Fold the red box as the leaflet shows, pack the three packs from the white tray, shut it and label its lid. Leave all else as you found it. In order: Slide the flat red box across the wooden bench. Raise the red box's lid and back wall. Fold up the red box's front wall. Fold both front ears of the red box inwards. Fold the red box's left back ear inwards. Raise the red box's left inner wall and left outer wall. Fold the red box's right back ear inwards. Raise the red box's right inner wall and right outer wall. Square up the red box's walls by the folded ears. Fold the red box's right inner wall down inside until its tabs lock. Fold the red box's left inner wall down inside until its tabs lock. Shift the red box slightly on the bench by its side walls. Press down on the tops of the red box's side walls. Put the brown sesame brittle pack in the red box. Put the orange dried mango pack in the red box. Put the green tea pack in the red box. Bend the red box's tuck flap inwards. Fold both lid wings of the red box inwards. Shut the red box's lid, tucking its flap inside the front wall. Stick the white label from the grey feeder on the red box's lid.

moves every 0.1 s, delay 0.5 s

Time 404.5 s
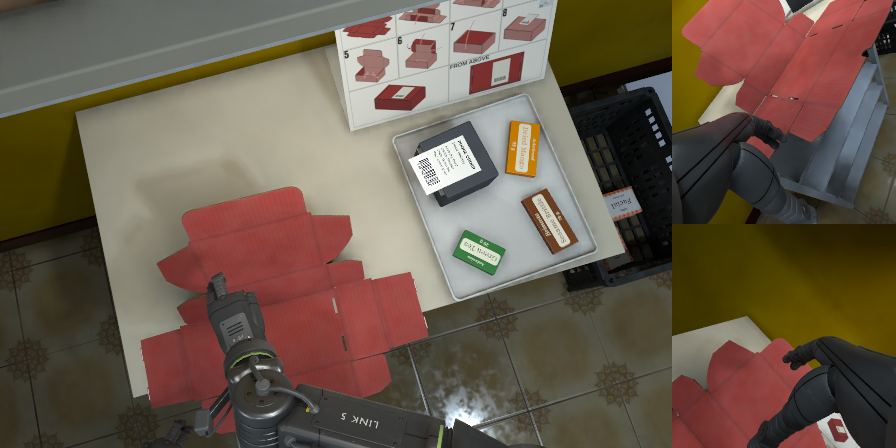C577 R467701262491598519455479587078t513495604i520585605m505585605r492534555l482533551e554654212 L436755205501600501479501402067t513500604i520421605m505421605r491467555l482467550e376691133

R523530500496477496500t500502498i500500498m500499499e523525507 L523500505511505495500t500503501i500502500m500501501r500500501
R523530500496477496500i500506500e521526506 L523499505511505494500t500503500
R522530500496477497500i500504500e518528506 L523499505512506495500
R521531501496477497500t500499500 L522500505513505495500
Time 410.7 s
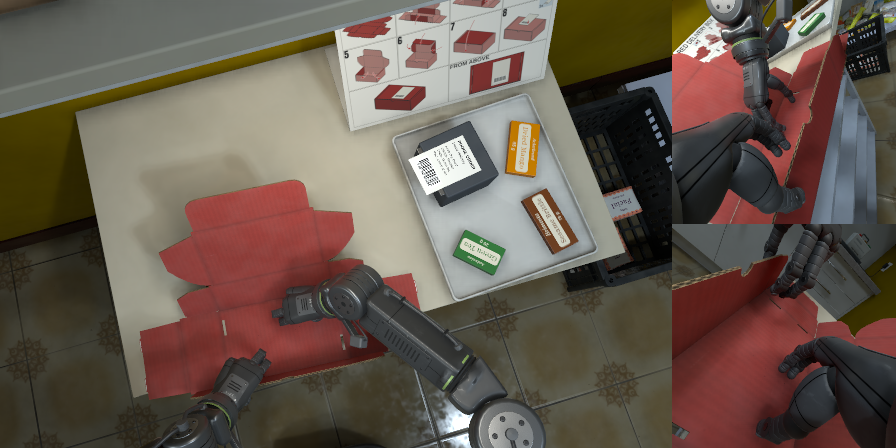C577 R488764265500600500401500484055t512505605i519572605m505573605r492534551l482534546e562705221 L468752233501600504453504412043t510486604i520431606m505430606r492466556l483467550e397681175

R520452483504510503500l500500501e544471492 L482485485502497502500
R528469476506515504500r500500501l500500501e557476485 L481488487504496502500
R534484470508518506500e565481478 L483492489506496503500
R537493467508520506500 L484495489507496503500
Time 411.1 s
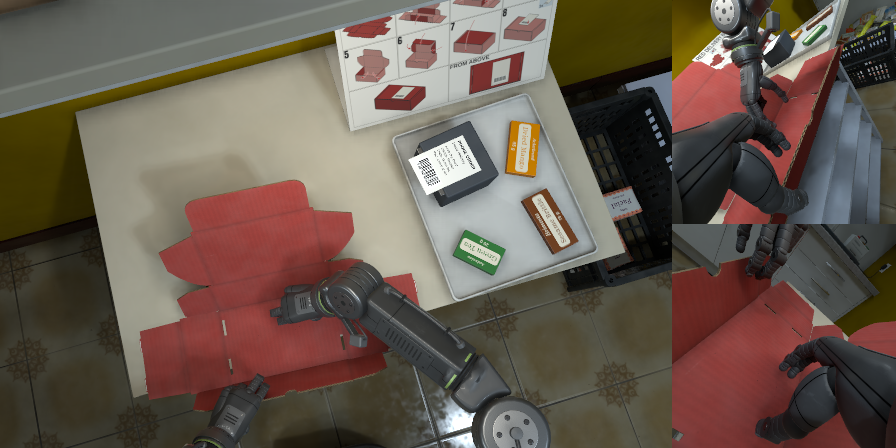C577 R488757265500600500401500484057t513505605i519575605m505574605r492534553l482534548e563703221 L467749226504599509456510411047t512490604i520431606m505430606r492466556l483467550e392683169

R538497465508520507500 L485497490508496503500
R537499465508520507500 L485497490508495503500
R536500465508520507500 L486497491509495503500
R536500465508520507500 L486497491508496503500
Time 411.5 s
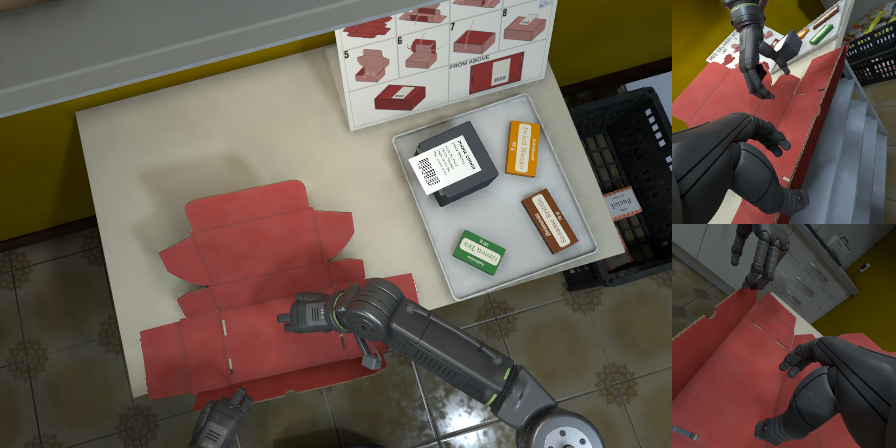C577 R495742259497600507400497498059t513503605i519575605m505575605r492534555l482533550e581690218 L460744221502599513459513410047t512490605i520431606m505430606r492466556l483467550e386680160

R535500465508520507500 L486497491
R535500466508520506500 L486497492
R534500468508519506500 L487497492500500500500
R530499473507517505500 L489498494498501500500
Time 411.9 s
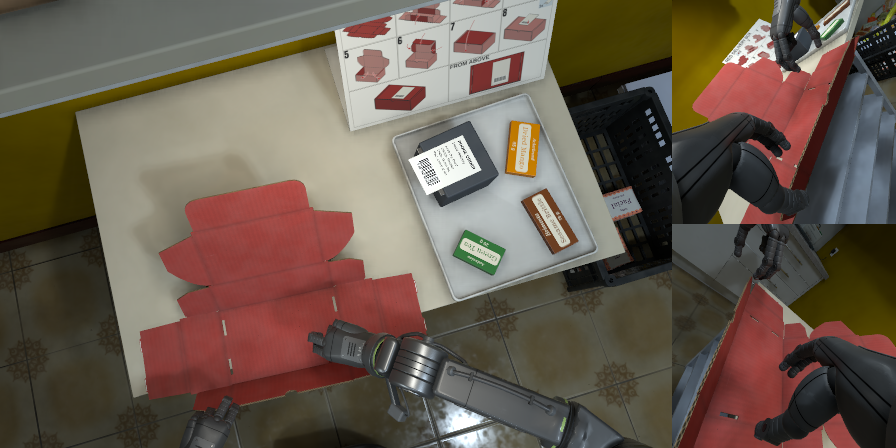C577 R506742250493598517402490518059t513503605i519575605m505575605r492534555l482533550e596687210 L456743219498598521463519409047t512490605i520431606m505430606r492466556l483467550e384683156

R520499482505511504500 L492498496
R510499491503506502500 L496499498
hold
hold
